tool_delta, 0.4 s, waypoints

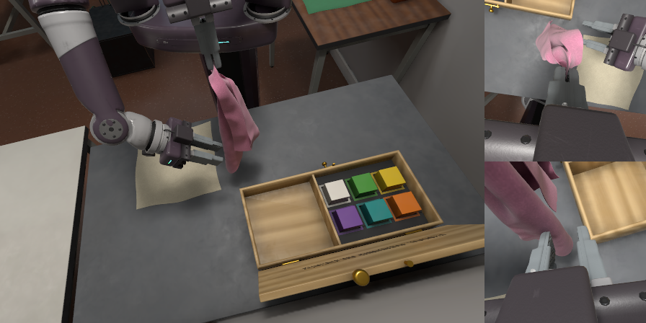R -115 488 280, 75 66 6, 8 0 -100, 28. L -82 286 355, 7 95 -29, -98 1 -21, 2. Base. Camera 1475, -9 88 46, 99 10 0

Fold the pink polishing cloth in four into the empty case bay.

L500500500500499500501 B499498506
